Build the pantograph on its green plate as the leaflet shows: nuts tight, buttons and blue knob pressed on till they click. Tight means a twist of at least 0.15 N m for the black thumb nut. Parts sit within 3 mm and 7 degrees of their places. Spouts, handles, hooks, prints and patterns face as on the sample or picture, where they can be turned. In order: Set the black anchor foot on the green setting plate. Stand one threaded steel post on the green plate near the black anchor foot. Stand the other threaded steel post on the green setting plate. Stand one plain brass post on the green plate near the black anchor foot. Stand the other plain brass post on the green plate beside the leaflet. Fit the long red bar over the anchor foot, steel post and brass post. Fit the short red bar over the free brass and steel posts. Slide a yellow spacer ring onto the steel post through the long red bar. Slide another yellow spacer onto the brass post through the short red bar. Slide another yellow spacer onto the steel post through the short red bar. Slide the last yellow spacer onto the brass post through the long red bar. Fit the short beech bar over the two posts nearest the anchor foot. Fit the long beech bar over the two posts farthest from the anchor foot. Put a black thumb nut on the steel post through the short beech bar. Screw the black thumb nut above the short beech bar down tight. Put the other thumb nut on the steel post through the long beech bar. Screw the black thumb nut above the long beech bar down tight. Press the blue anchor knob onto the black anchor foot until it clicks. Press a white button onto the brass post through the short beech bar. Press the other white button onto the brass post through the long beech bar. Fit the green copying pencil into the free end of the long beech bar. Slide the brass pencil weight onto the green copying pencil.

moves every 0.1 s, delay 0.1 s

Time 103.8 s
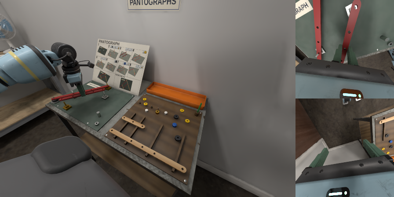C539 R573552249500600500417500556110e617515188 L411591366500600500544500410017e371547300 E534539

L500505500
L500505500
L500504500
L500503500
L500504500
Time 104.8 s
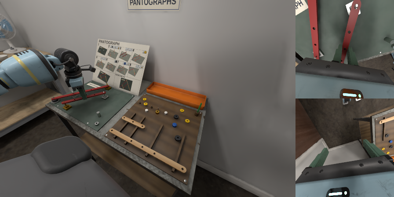C539 R573552249500600500417500556110e617515188 L411597366500600500544500410017e371547300 E534539

L500511500
L500507500
L500503500
hold
hold
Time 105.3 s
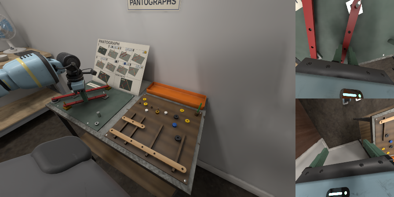C539 R573552249500600500417500556110e617515188 L411601366500600500544500410017e371547300 E534539

L500501500500500500511
hold
hold
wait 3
L500495500
L501490500
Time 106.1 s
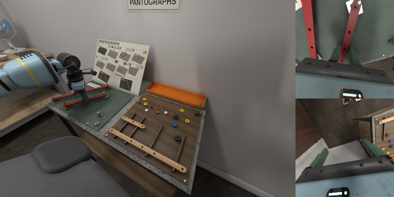C539 R573552249500600500417500556110e617515188 L411601366499600500544500410028e371547300 E534539

L505482500
L512477499
L525481498
L538490498500500500507
L547496497
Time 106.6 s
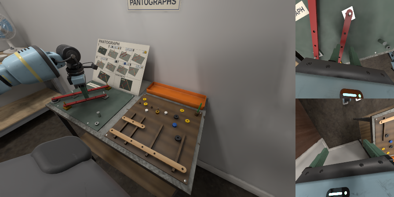C539 R573552249500600500417500556110e618515188 L417592366500600500544500410028e373546303 E534539

L552499497
L554500497
L555500496
L554500496e530494524
L554500496e533492523
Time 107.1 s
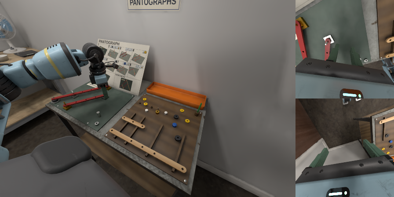C539 R573552249500600500417500556110e617515188 L444591364500600500544500410035e386545315 E534539

L554500497
L555500497
L554500497
L553501496
L550505496
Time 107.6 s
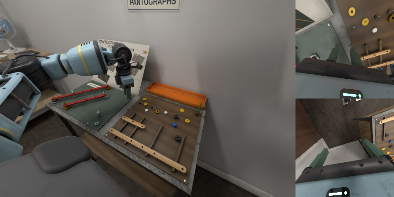C539 R573552249500600500417500556110e617515188 L474591362500600500544500410035e406542326 E534539

L545509497
L532511498e527499506
L519510499e516500503
L508506500
hold
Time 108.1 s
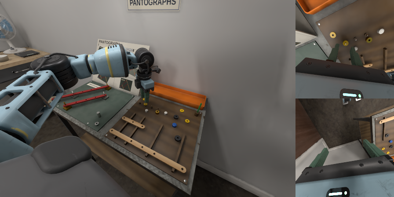C539 R573552249500600500417500556110e617515188 L495596360500600500544500410035e423543331 E534539

hold
hold
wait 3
L500502500
L500505500
L500511499
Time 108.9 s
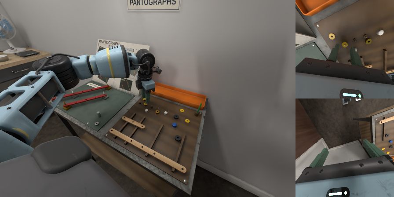C539 R573552249500600500417500556110e618515188 L495597360500600500544500410035e424543331 E534539

L499515499
L499515500
L500511500
L501506500
hold
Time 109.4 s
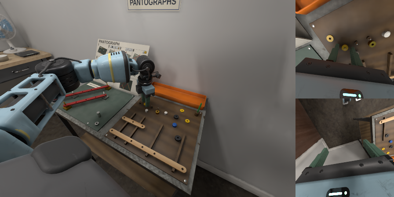C539 R573552249500600500417500556110e618515188 L495603360500600500544500410035e423546331 E534539

hold
L500500500500500500465
hold
hold
hold
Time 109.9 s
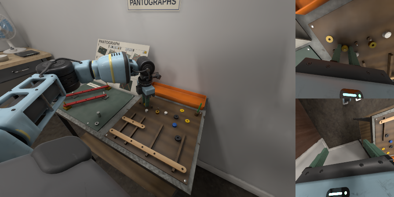C539 R573552249500600500417500556110e618515188 L495604360500600500544500410020e424546331 E534539

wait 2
L500496500
L499490500
L498480500
L496472500
L487472502
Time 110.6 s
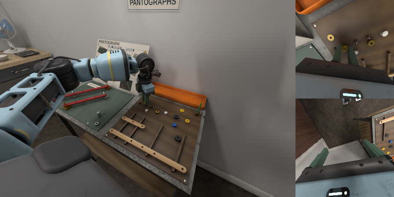C539 R573552249500600500417500556110e617515188 L495599360500600500544500410019e423544331 E534539

L475479504
L461489506
L451496508
Re500500500 L447499509e460500486
L447500508e463500485
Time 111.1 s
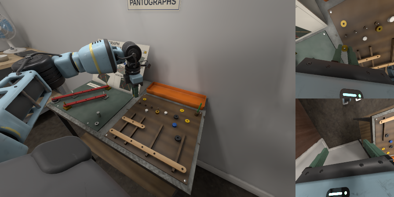C539 R573552249500600500417500556110e618515188 L479590363500600500544500410019e410542328 E534539

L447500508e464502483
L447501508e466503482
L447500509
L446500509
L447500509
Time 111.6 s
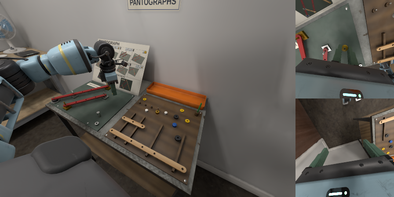C539 R573552249500600500417500556110e618515188 L450590368500600500544500410018e391543318 E534539

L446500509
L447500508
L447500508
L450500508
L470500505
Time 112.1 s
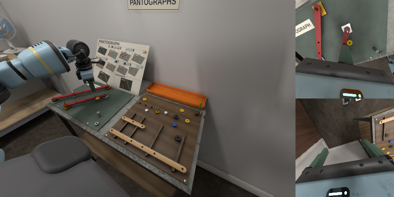C539 R573552249500600500417500556110e618515188 L420590372500600500544500410000e378545308 E534539

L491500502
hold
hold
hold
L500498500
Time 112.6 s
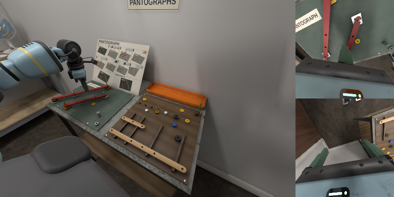C539 R573552249500600500417500556110e617515188 L412590373500600500544500410000e376546306 E534539

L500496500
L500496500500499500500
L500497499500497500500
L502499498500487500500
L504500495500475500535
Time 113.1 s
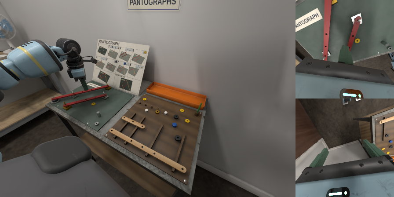C539 R573552249500600500417500556110e617515188 L412588373500600500546500411000e376545306 E534539

L506500492500465500500
L508500489500460500500
L510501487500458500500
L510503486500457500500
L509510487500457500500
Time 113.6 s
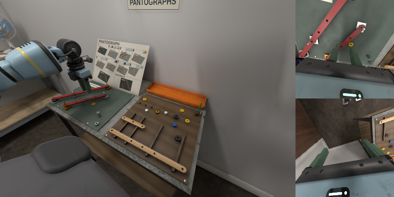C539 R573552249500600500417500556110e617515188 L416588369500600500590500455035e375546304 E534539

L509517488499459501500
L507519490499463500500
L504517494500469500500
L502511497500481500500
L501504499500492500500
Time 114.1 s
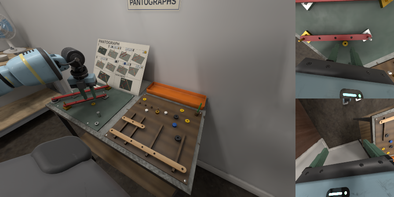C539 R573552249500600500417500556110e617515188 L420596363500600500597500525035e373547302 E534539

hold
L500500500
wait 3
L501502500
L501505500
L501511500
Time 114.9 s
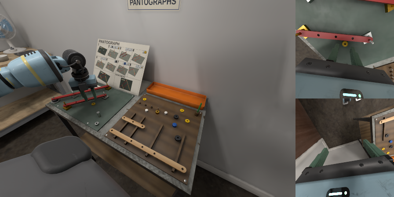C539 R573552249500600500417500556110e618515188 L421597363500600500595500532035e373547302 E534539

L500516500
L500517500
L500514500
L500509500
hold
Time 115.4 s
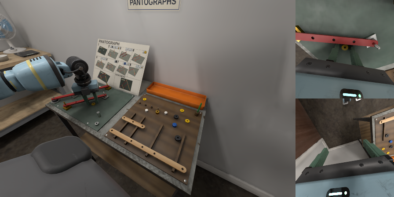C539 R573552249500600500417500556110e618515188 L421605363500600500595500532035e373547302 E534539

hold
L500500500500500500465
hold
hold
hold
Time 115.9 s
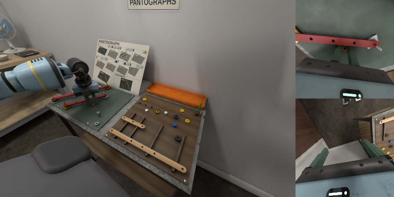C539 R573552249500600500417500556110e617515188 L421606363500600500595500532020e373548302 E534539

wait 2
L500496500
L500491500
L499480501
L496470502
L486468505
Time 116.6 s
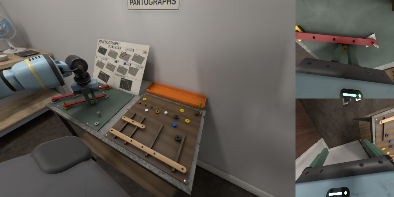C539 R573552249500600500417500556110e618515188 L421601363500600500595500532019e373547302 E534539

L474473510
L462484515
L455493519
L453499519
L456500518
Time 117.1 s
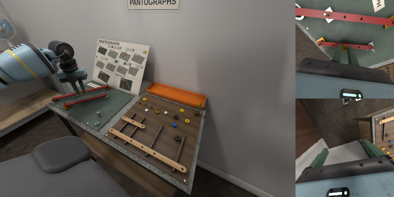C539 R573552249500600500417500556110e618515188 L405590369500600500595500532020e371546301 E534539

L465500514
L476500510
L485501506
L492501504
L495500502
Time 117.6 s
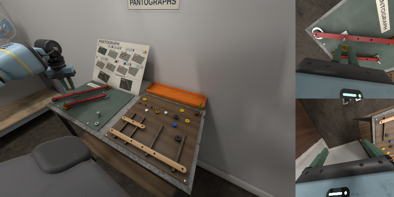C539 R573552249500600500417500556110e617515188 L388590376500600499595500532019e372546301 E534539

hold
L499500501
hold
L500500500
hold
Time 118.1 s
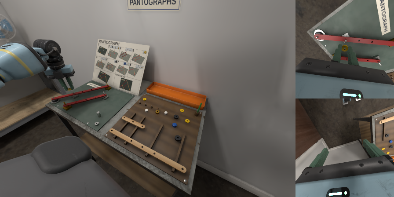C539 R573552249500600500417500556110e617515188 L387590376500600500595500532019e372546301 E534539

hold
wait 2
L499501502
L499503504
L498506507
L498507508
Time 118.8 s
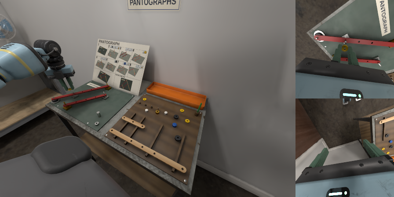C539 R573552249500600500417500556110e618515188 L386591378500600500595500532019e373546302 E534539

L498507506
L499506503
L500504500
L500504500
L500505500
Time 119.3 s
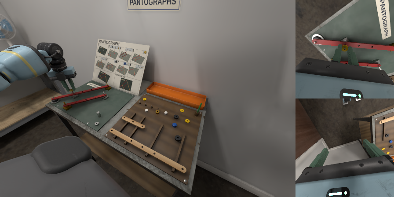C539 R573552249500600500417500556110e618515188 L386594380500600500595500532019e374547304 E534539

L501507500
L500510500
L500511500
L500509500
L500506500
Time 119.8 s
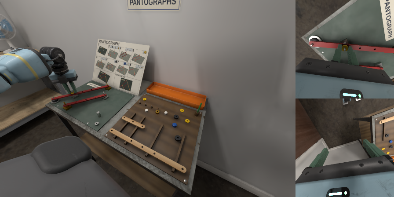C539 R573552249500600500417500556110e618515188 L386598380500600500595500532019e374547304 E534539

L500503500
hold
hold
L500501500500500500511
hold
hold
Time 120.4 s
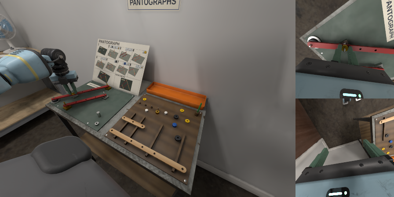C539 R573552249500600500417500556110e617515188 L386600380500600500595500532025e374547303 E534539

hold
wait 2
L500496500
L500490500
L502483500
L505479499
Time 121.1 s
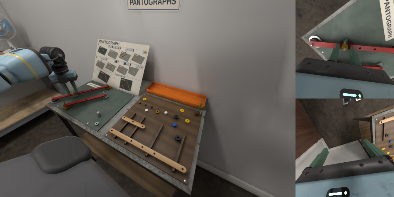C539 R573552249500600500417500556110e618515188 L386597379500600500595500532030e374547303 E534539

L516485499500501500500
L529493499500502500500
L542498498500502500500
L550500497500502500504
L553500496
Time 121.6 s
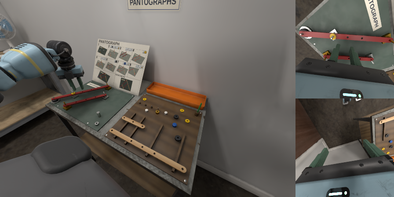C539 R573552249500600500417500556110e617515188 L400591379500600500595500530030e376547305 E534539

L554500496500501500500
L554500497500502500500
L554500497e520499518
L554500497500502499500
L554500497500502499500
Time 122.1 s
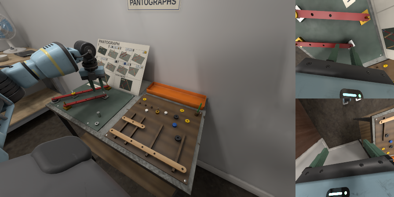C539 R573552249500600500417500556110e618515188 L430592377500600500596500527034e384548314 E534539

L554501496499502500500
L553500497
L554500497500502500500
L554500497
L554500497500502500500e538497516
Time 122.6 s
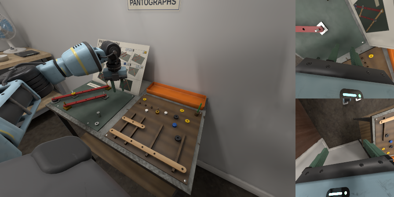C539 R573552249500600500417500556110e618515188 L460592375500600500597500523034e400549324 E534539

L554501497500502500500
L553505497501502499500
L550510497
L539514498500501500500
L527516499500502500500
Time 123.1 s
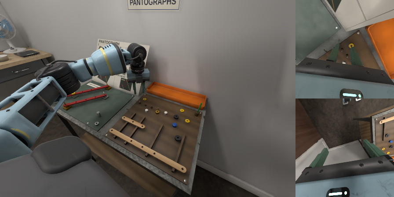C539 R573552249500600500417500556110e617515188 L488594373500600500598500521034e422549331 E534539

L514512499
L505505500
hold
hold
hold
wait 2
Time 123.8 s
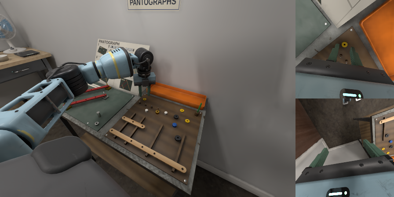C539 R573552249500600500417500556110e617515188 L494598373500600500598500519034e428551332 E534539

L500502499
L500505499
L500511500
L500515500
L500515500
L500511500
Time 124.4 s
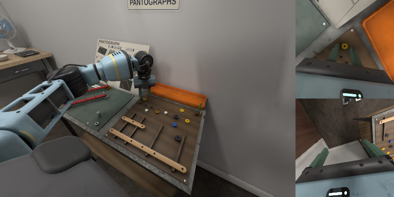C539 R573552249500600500417500556110e618515188 L494603373500600500598500519034e428553332 E534539

hold
L500502500
L500500500500500500465
hold
hold
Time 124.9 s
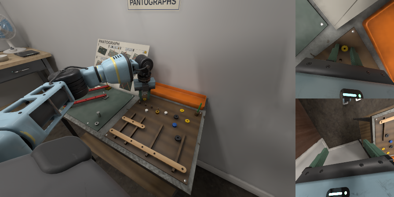C539 R573552249500600500417500556110e617515188 L494606373500600500598500519029e428554332 E534539

hold
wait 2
L500496500
L499491500
L495480499
L489471498
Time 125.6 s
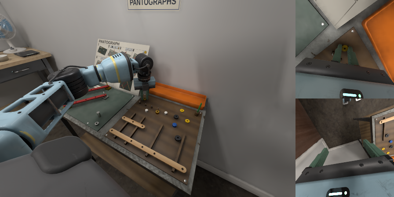C539 R573552249500600500417500556110e617515188 L493604373500600500598500519019e428553332 E534539

L477470495
L464476492
L453486491
L448495489
L448499489
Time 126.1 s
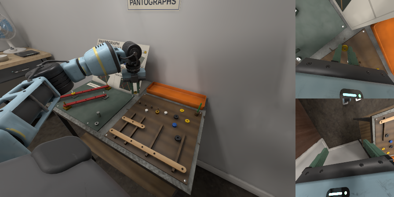C539 R573552249500600500417500556110e617515188 L478591370500600501598500519019e413549329 E534539

L447500489
L447500488
L447500489
L447500489
L448500489
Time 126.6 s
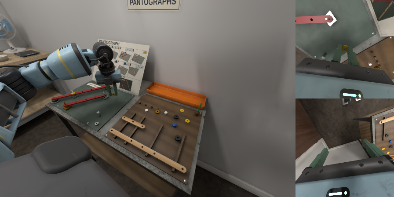C539 R573552249500600500417500556110e618515188 L449591364500600501598500519019e389548317 E534539

L448500489
L447500489
L447500489
L447500489
L448500490e478497468
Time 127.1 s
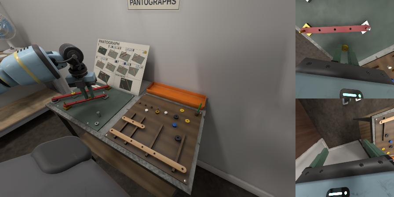C539 R573552249500600500417500556110e618515188 L420591358500600500598500519019e370546299 E534539

L449500490e482501470
L454500491e485500472
L462500492
L474500495
L485500497
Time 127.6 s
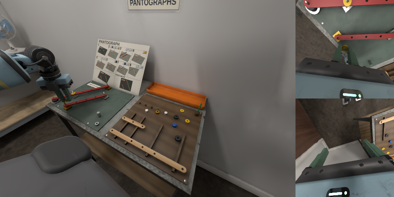C539 R573552249500600500417500556110e618515188 L394591353500600500598500519019e361545283 E534539

L492500498
L494500499
hold
L499500500
hold
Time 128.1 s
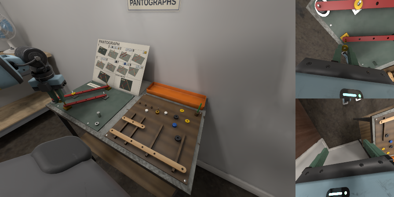C539 R573552249500600500417500556110e618515188 L389591352500600500598500519019e360544280 E534539

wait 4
L500502502
L499503504
L498505507
L498507509
L499507506
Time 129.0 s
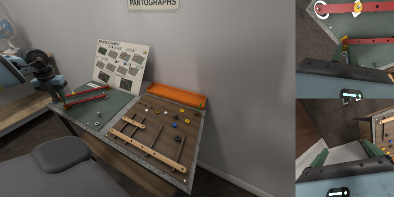C539 R573552249500600500417500556110e618515188 L388593354500600500598500519019e360544282 E534539

L500506503
L500504501
L500504500
L500505499
L500507500
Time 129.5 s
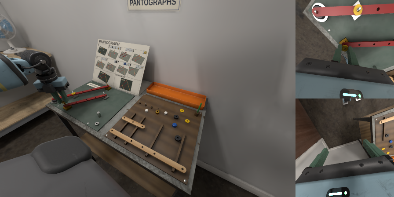C539 R573552249500600500417500556110e618515188 L388596355500600500598500519019e361544283 E534539

L500509500
L500510500
L500508500
L500504500
hold
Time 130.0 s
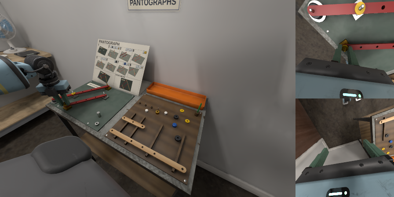C539 R573552249500600500417500556110e618515188 L388600355500600500598500519019e361544283 E534539

hold
L500501500500500500512
hold
hold
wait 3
L500496500
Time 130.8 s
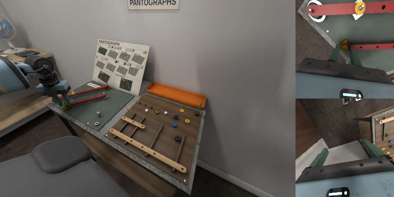C539 R573552249500600500417500556110e618515188 L388600355500600500598500519031e361544283 E534539

L501490500
L505483500
L512479500
L525485499500501500500
L538493498
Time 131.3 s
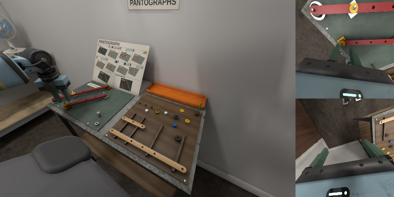C539 R573552249500600500417500556110e618515188 L392593355500600500598500519031e361544284 E534539

L548498498500501500500
L552500498499502500500
L554500498
L554500499500501500504
L554500499
